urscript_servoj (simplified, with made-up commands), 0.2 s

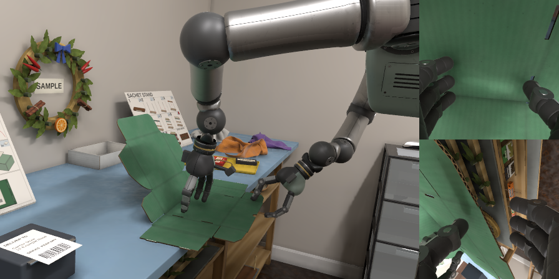R joints 16 52 -88 125 32 -47 -115, 365 -92 3, 61 33 -72, -79 14 -60, 47, tips 0 -33 145, 23 31 147, 0 31 147, -23 31 147. L joints 79 22 -106 93 -64 -21 74, 526 75 33, 18 -3 -98, -9 99 -5, 78, tips 0 49 145, 23 -47 147, 0 -47 147, -23 -47 147. Torso joints 821. Base. Camera 115 974 391, 38 -91 -18, -91 -40 8
right: servoj([0.2706, 0.9001, -1.5384, 2.1731, 0.5667, -0.8202, -2.0140])
right: rq_move(160)
right: set_thumb([0.000, -0.033, 0.145])
right: set_index([0.023, 0.031, 0.147])
right: set_middle([0.000, 0.031, 0.147])
right: set_ring([-0.023, 0.031, 0.147])
left: servoj([1.3713, 0.3924, -1.8564, 1.6287, -1.1202, -0.3630, 1.2966])
left: rq_move(97)
left: set_thumb([0.000, 0.049, 0.145])
left: set_index([0.023, -0.047, 0.147])
left: set_middle([0.000, -0.047, 0.147])
left: set_ring([-0.023, -0.047, 0.147])
set_torso([0.821])
set_base([0.000, 0.000, 0.0000])

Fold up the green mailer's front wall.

right: servoj([0.3106, 0.8943, -1.5053, 2.1478, 0.4659, -0.8306, -1.9299])
right: rq_move(159)
right: set_thumb([0.000, -0.034, 0.145])
left: servoj([1.3437, 0.3741, -1.8660, 1.5909, -1.0906, -0.3781, 1.2723])
left: rq_move(96)
set_base([0.000, 0.000, 0.0002])
